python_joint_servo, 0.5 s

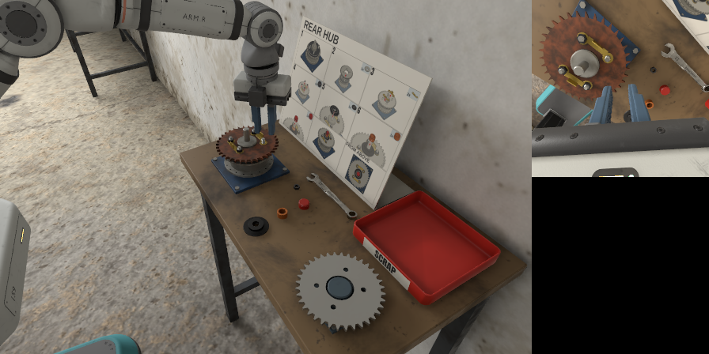R joints -6 46 63 0 71 -45, 732 73 147, 0 0 -100, 79 -62 0, 21. Torso joints 483. Base. Camera 498 -594 605, 25 72 -65, 93 -36 -4
arm.servo_j([-0.110, 0.801, 1.100, -0.005, 1.240, -0.792])
arm.gripper.move(0.021)
torso.move(0.483)
base.move(0.000, 0.000, 0.000)

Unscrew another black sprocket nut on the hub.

arm.servo_j([-0.234, 0.708, 1.347, -0.001, 1.089, 0.080])
